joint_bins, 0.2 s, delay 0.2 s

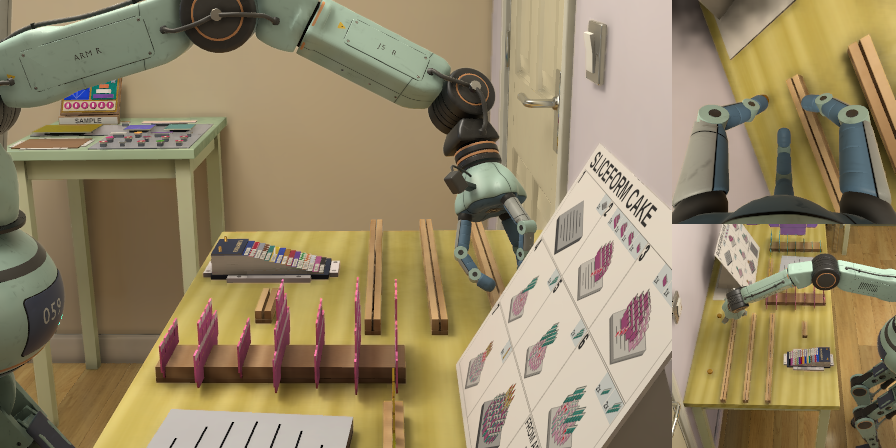R joints -2 58 52 -42 56 -95, 708 -107 64, 23 -54 -81, -43 69 -58, 45, tips 0 -30 147, 27 16 147, -27 15 147. Torso joints 258. Base. Camera 543 -1264 463, -5 96 -27, 100 5 -2

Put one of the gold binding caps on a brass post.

135 128 127 142 113 95 57 128 129 128 127 128 128 129 127 128 128 128 128 128
